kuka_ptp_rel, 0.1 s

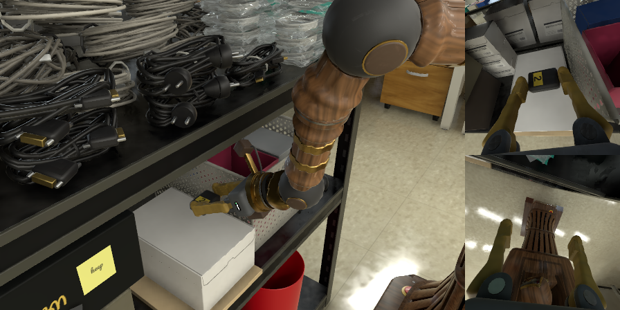R joints 126 4 78 95 124 80 -95, 360 61 453, 0 0 -100, 0 -100 0, 100. L joints 111 51 9 106 -26 51 -26, 525 433 192, 88 9 -47, 10 -99 1, 55. Torso joints 258. Camera 89 895 662, 55 -67 -51, -78 -63 -1

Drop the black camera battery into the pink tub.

R: PTP_REL {A1 0.02, A2 0.02, A3 0.03, A4 -0.03, A5 0.03, A6 0.05, A7 -0.03}
L: PTP_REL {A1 2.29, A2 1.11, A3 -0.49, A4 2.92, A5 -0.53, A6 2.26, A7 -1.98}
L: GRIP(45.4)
